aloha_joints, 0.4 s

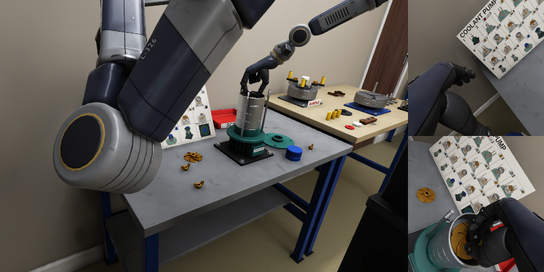R joints 40 98 -125 92 97 -18 2, 520 -129 237, 0 0 -100, 70 72 0, 17, tips 17 31 123, 24 63 125, 5 63 124, -10 42 56, -21 42 51. L joints 92 41 -67 127 47 -94 8, 382 331 336, 0 0 -100, -100 0 0, 96, tips 15 12 123, 21 -106 124, 4 -106 125, -13 -107 122, -28 -104 102. Torso joints 708. Base. Camera -222 424 491, 80 -40 -43, -41 -91 8
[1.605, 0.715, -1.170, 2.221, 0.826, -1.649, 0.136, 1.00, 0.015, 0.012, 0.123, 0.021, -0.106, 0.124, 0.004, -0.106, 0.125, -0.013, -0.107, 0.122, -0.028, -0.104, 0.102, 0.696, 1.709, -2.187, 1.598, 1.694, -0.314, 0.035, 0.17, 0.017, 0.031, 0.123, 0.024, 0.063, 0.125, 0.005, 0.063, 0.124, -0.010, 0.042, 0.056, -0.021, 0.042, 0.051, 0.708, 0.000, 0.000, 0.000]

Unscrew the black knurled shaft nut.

[1.611, 0.706, -1.180, 2.218, 0.816, -1.643, 0.129, 1.00, 0.015, 0.012, 0.123, 0.021, -0.106, 0.124, 0.004, -0.106, 0.125, -0.013, -0.107, 0.122, -0.028, -0.104, 0.102, 0.795, 1.379, -1.800, 1.397, 1.887, -0.803, -0.811, 0.02, 0.016, 0.059, 0.112, 0.021, 0.049, 0.120, 0.005, 0.049, 0.118, -0.010, 0.044, 0.055, -0.021, 0.042, 0.050, 0.710, 0.000, 0.000, 0.000]
